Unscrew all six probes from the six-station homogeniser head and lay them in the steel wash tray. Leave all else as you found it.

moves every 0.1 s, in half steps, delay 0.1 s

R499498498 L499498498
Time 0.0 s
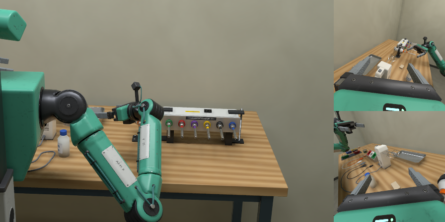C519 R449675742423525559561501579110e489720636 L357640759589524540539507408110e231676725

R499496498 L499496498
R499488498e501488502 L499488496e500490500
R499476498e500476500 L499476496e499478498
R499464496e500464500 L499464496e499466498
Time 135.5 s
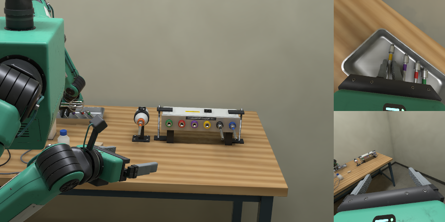C519 R487625530559525577579501439110e381670490 L392714832468580551585500552015e379588771

L501460497
L503440495502502499500
L506426494502504499510e448466476
L520410490503506501500e447460473
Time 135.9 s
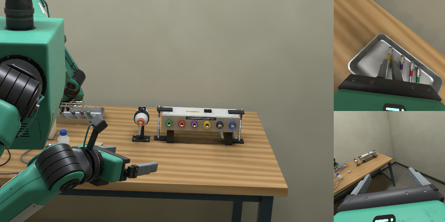C519 R487625530559525577579501439110e381670490 L393706831469580552586500552015e374584769

L534402487504508501511e453456471
L545398484505510503500e460460473
L554400479505512503508
L569414472504512501500
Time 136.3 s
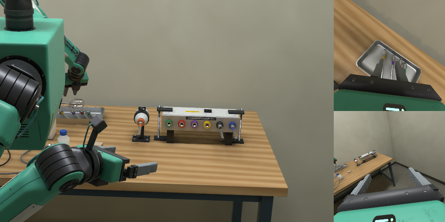C519 R487625530559525577579501439110e382670490 L402683828472578556589500545042e363574762

L581432464503512497506
L593452456503510495500e505502503
L598468450503510495505e514514510
L603482448502510493500e527520519
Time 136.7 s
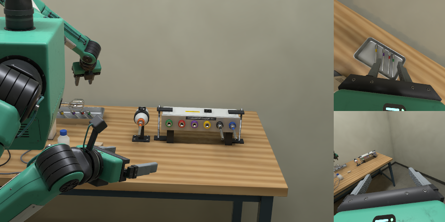C519 R487625530559525577579501439110e382670489 L420672819478577560592496538053e363573762

L603488448502508493505e533524523
L603492446502508493500e538532526
L603494446499508492505
L603492446499508492500
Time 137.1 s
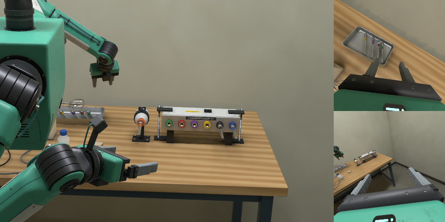C519 R487625530559525577579501439110e382670490 L442671808486578561594491533063e371579767

L601492447502510493505
L601492447502510493500
L601492447501508491505
L603492446501508491500
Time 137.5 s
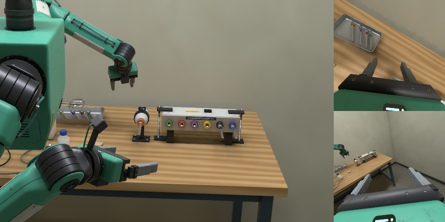C519 R487625530559525577579501439110e382670490 L464669798494578563595485526073e384586772

L601492447501510491505
L601492447499510492500
L601490447500508494505
L601490447502508493500
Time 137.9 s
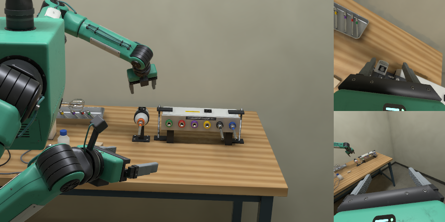C519 R487625530559525577579501439110e382670490 L483668788502578563596481521082e395592775

L601492447501508491505
L601492447501510491500
L600490445501510491505
L601490447501508491500e587530489
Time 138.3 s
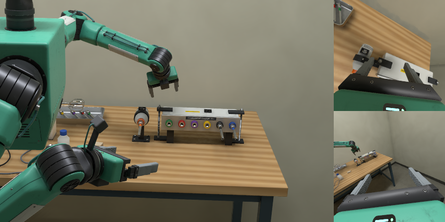C519 R487625530559525577579501439110e381670490 L508666776511577563596475514093e417604775

L601490447501508491505
L603488446501510491500
L600492445502510493505
L600492445501508491500
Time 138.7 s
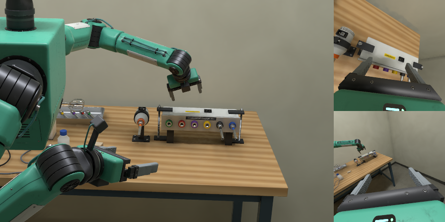C519 R487625530559525577579501439110e381670490 L530665765519575563595470508103e436610770

L601492447499508492505
L601500449499510490500
L599516454499510490500
L586542466498508488500e563526461
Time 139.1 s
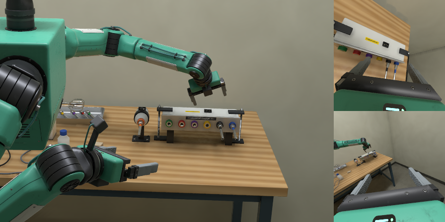C519 R487625530559525577579501439110e381670490 L552666755527574561593464502108e453615762

L572562481497506484500e541526470
L547570496497506484500
L527566504496504489500
L513554508496502493500
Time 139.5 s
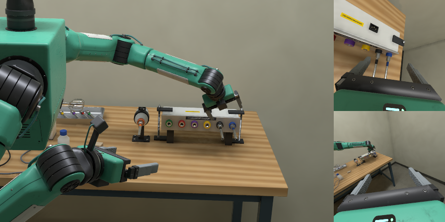C519 R487625530559525577579501439110e381670490 L563678752536572559590456500108e459619758

L508538506496502495500
L503518503
L498506501499500498500
hold
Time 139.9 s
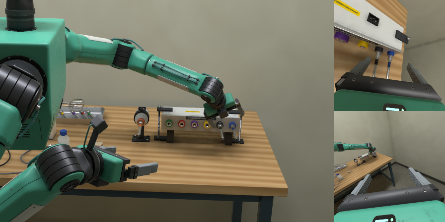C519 R487625530559525577579501439110e381670490 L565685754538572557588453500108e460623757

hold
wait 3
L496496501
hold
hold
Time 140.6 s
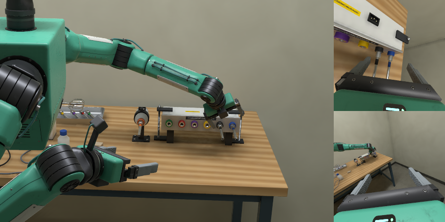C519 R487625530559525577579501439110e381670490 L564684754538572557588453500108e459623757

hold
L506512513500500494500
L516526524500502487500
L519528527500502485500
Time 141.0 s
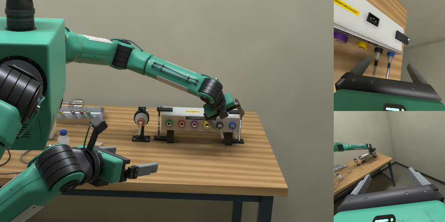C519 R487625530559525577579501439110e381670490 L566686755540571557587451500108e459623757

L521518521500500487500
L524502509501500489500
L527490500499500490500
L530484497499500490500
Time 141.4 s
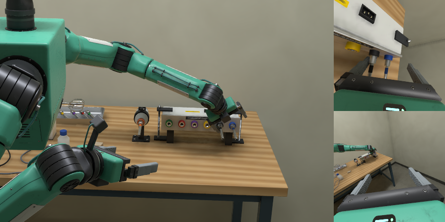C519 R487625530559525577579501439110e381670490 L570690759546568557583444500110e460626756

L541480496500502487500
L546476494501504483500
L549472495501504477500
L549466495502504468500
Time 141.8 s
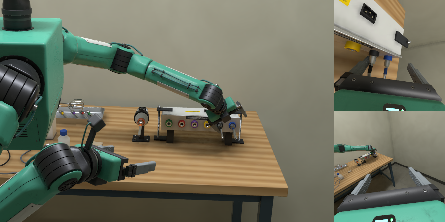C519 R486624530559525577580501439110e382670489 L570690760547567558581441502110e460627755

L548460493502506460500
L546454494500506454500
L544452494501506451500
L544448493501506449500e482502510
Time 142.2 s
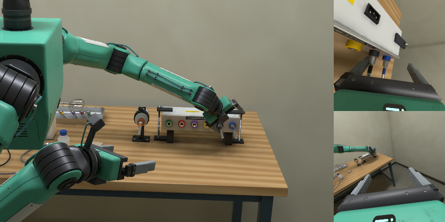C519 R486624531559525577579500439110e382670489 L569688760558557558569428502110e455629758

L542446493501506449500
L539442492503506449500
L537440492501506451500
L531436492503504463500
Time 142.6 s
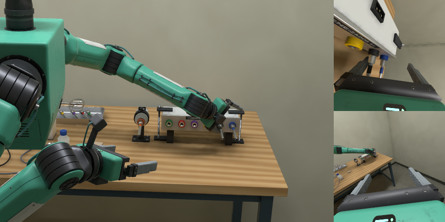C519 R487624531559525577579501439110e382670489 L569687759570542557551414501110e450630760

hold
L527438492
hold
hold
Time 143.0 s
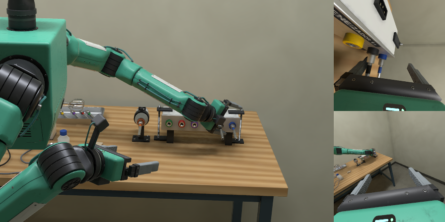C519 R487624531559525577579501439110e381670490 L570687759573538557545411501110e449631760

L521460493502502508500
L517482495503502524500
L506498494504502532500
L494510494503502535500
